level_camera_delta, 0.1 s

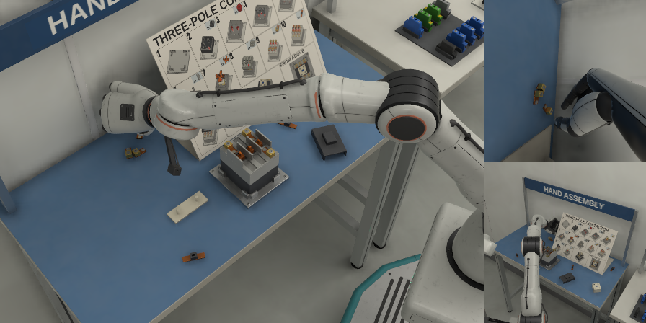R -245 1062 958, 4 72 69, -100 0 5, 8, tips 22 45 177, 22 88 178, 9 62 106, -14 57 94, -30 55 84. Base. Camera 1115, 0 79 62, 100 0 0

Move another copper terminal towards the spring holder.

R500499500500500500501t500500500i499501500m500500500r500500499l500500500 B500500500
